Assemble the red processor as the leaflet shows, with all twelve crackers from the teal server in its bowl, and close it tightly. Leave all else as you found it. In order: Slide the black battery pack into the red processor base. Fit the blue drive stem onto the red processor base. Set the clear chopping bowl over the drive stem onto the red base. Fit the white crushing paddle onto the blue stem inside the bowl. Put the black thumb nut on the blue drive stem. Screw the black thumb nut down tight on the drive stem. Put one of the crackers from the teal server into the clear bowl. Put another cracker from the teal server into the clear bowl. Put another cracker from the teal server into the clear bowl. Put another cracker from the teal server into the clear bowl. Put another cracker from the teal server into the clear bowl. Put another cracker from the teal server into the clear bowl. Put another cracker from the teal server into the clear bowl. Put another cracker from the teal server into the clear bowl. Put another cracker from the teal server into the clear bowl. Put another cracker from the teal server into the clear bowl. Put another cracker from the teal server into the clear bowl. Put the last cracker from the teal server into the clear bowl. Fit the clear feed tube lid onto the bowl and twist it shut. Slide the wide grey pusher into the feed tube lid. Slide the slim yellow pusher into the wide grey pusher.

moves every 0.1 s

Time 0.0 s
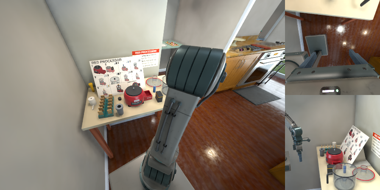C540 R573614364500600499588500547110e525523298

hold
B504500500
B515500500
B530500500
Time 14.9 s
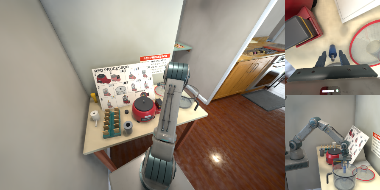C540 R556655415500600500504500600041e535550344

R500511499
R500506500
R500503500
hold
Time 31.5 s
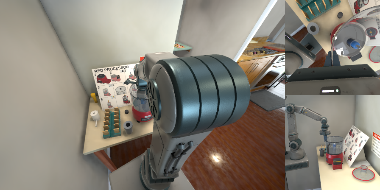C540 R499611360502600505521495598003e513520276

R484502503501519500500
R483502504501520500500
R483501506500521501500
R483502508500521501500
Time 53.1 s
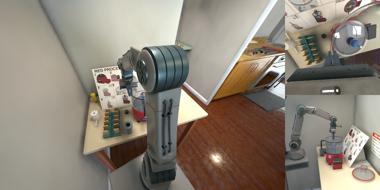C540 R478612378505600501599495512004e508523302

hold
hold
R500499500501500500500
hold
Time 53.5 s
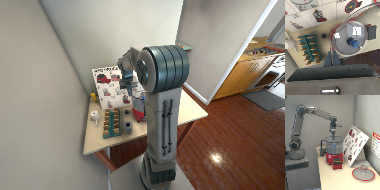C540 R478612378505600501599495514004e508523302

hold
R500499500501503500500
R500500500500502500517
hold
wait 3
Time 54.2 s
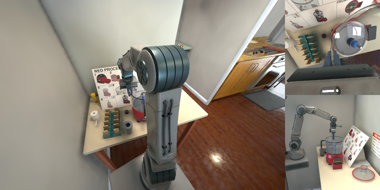C540 R478612378505600501599495514020e508523302

hold
hold
hold
R499490504
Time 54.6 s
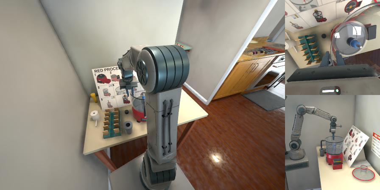C540 R478612378505600501599495513021e508523302

R497480508
R494477507500499500500
R490482502500498500500
R477485497500495500500
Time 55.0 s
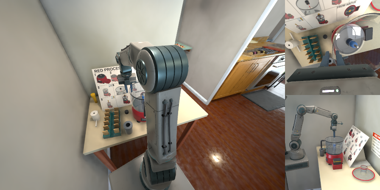C540 R476604381505600501599495514021e508523302

R464487495500492501500
R446492493500490502500
R428498491500488503540
R492501499500500499500 B500500500
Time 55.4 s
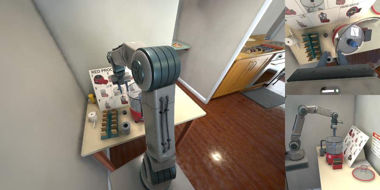C541 R463603378508600499597493523051e498525305

R499502501501502498500 B500500501
hold
R497500500501498502500
R506499505500500504460
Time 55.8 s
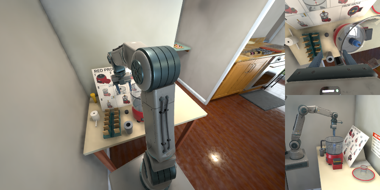C540 R470603380511599500597489521067e506524305

hold
hold
hold
R490493497500498501536
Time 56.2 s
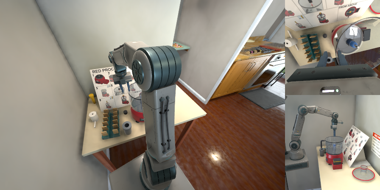C541 R471603380511599500598490519033e505524305

R489485496
R490481497
R500486499
R504493502
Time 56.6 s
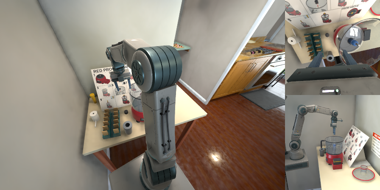C540 R469597379510600500597491521069e505524303

hold
R501500500
hold
hold
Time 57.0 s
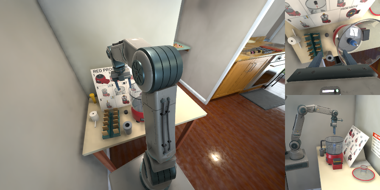C540 R469597380510600500597491521069e506524303

hold
R491501499500499501500
R482504497500496501500
R469513495500493501500
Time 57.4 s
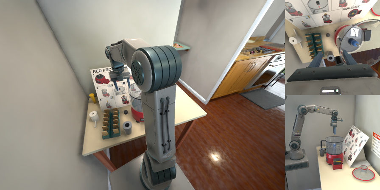C540 R466597379509600500597492523069e505524304

R460522493500491501500
R455527493500490502500
R453528493500489502500
R451529492499489502500
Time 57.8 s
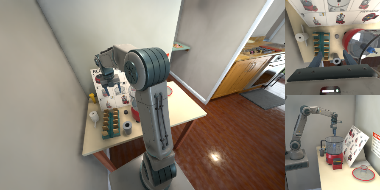C540 R449607377507600501593493536069e499527310

R450530491499489502500
R452531492500489502500
R454531492500489502500
R456533493500489502500
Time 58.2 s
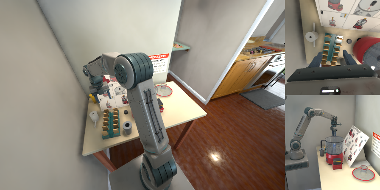C540 R429620374504600501586496550069e490533319

R456536493499489502500
R458538493499489502500
R460539493499489502500
R463539494500489502500e476526519
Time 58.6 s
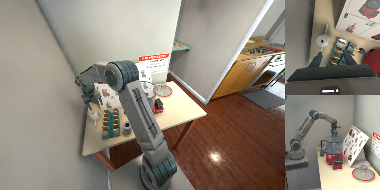C540 R412635371502600500577498563069e479542327

R467537495500490502500
R476530496500492502500
R485520497500495501500
R493510498
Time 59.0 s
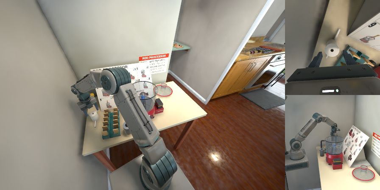C540 R401647369500600500569500572069e471550332

hold
hold
hold
hold
hold
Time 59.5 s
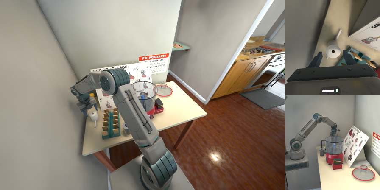C540 R401648369500600500569500572069e470551332

R501508502499499500500
R502516503
R502521503500499500500
R501518501
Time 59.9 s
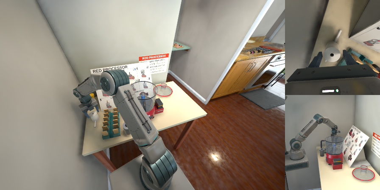C540 R401654370500600499568500573069e470553334

R500514499
R500510500
R500505500
R501502500
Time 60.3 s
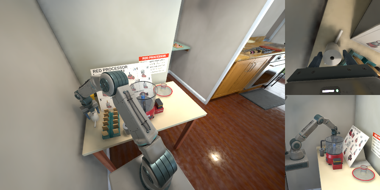C540 R401658370500600500568500573069e468554335

hold
hold
R500500500500500500477
hold
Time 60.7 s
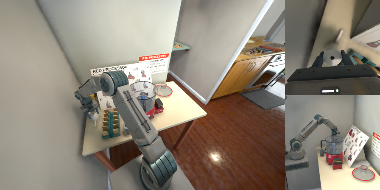C540 R401658370500600500568500573054e468554335

hold
hold
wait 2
R501485501500504500500
R501468501500508500500
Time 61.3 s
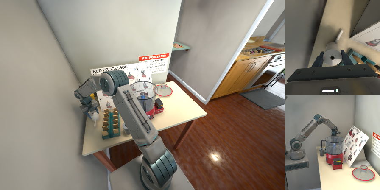C541 R402655370500600500571500571054e469554334

R503452502500512501500
R507446504500514500500
R512442508500516500500
R516443511499517500500
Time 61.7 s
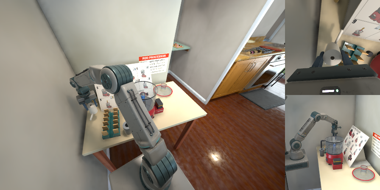C540 R405633372500600500584500555054e474545328

R521447515499517500500
R526451519500517500500
R532456522500516500500
R536460525500516500500
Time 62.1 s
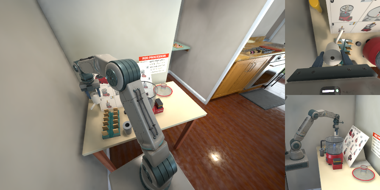C540 R416613380499600500594501534054e481539324

R540467527500517500500
R542471529500517500500
R545472526500516499500
R547472524500516499500
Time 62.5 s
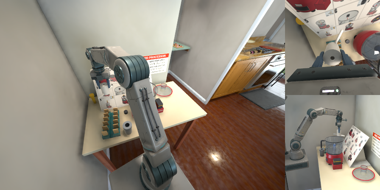C540 R434601391500600500599500510054e489535323

R548472519500517500500e522491497
R550472514500517500500
R552471509500516500500
R552472503500516500500
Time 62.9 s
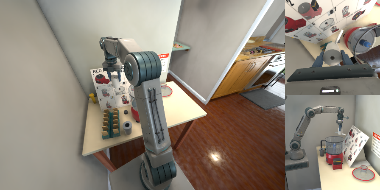C540 R454589396499600500599501487054e498531320

R551472497500517500500
R552473493500517499500
R552473489499516500500
R552476486499516500500
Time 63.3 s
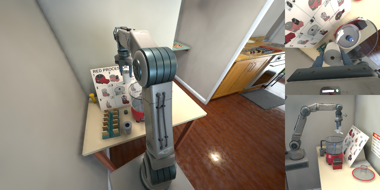C540 R475578392499600500593501464054e505526311

R553482484500517500500
R553492483500517499500
R548510485500517499500
R539529488499516500500
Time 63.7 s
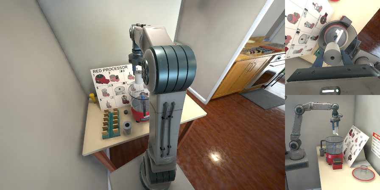C540 R496578386499600500582501443054e511522300

R524544493500514500500
R512548497500511500500
R503540499500507499500
R501528500
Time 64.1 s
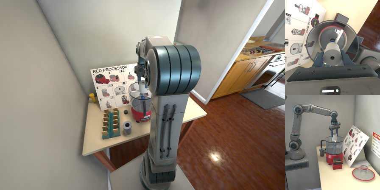C541 R500596384500600500573500432054e512522297

R500514500
hold
hold
hold
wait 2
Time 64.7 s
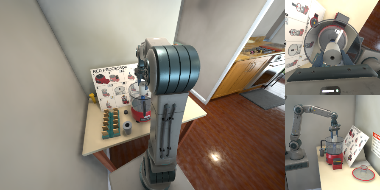C540 R500598384500600500573500432054e512522298

R500512501
R499524501
R499528501
R500523500
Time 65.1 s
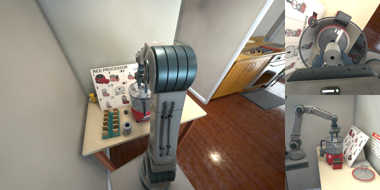C540 R500607384500600500573500432054e512522300

R501522499
R500523500
R500523501
R500521500
